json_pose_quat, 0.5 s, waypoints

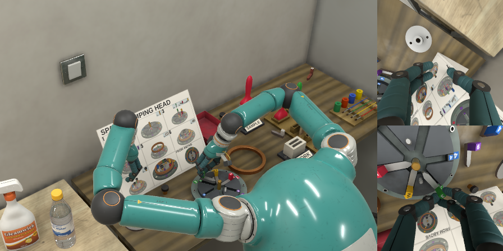R 431 40 873, 23 28 -93, 0 96 29, 0, tips 0 -9 145, 12 12 147, -12 1 143. L 505 319 959, 12 2 -99, 85 51 12, 26, tips 0 22 145, 12 -21 147, -12 -22 146. Base. Camera -616 921 2172, 62 -48 -63, -60 -80 2
{"right": {"position": [0.431, 0.040, 0.873], "rotation": [0.113, 0.016, 0.983, 0.146], "gripper": 0.000, "thumb": [0.000, -0.009, 0.145], "index": [0.012, 0.012, 0.147], "middle": [-0.012, 0.001, 0.143]}, "left": {"position": [0.505, 0.319, 0.959], "rotation": [0.046, 0.495, 0.867, 0.040], "gripper": 0.026, "thumb": [0.000, 0.022, 0.145], "index": [0.012, -0.021, 0.147], "middle": [-0.012, -0.022, 0.146]}, "base": [0.000, 0.000, 0.000]}

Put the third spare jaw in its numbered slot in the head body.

{"right": {"position": [0.425, 0.036, 0.868], "rotation": [0.092, 0.007, 0.983, 0.162], "thumb": [0.000, 0.001, 0.140], "index": [0.012, -0.001, 0.141], "middle": [-0.012, -0.001, 0.142]}, "left": {"position": [0.505, 0.318, 0.959], "rotation": [0.047, 0.495, 0.867, 0.040], "thumb": [0.000, 0.023, 0.145], "index": [0.012, -0.020, 0.146], "middle": [-0.012, -0.021, 0.147]}}
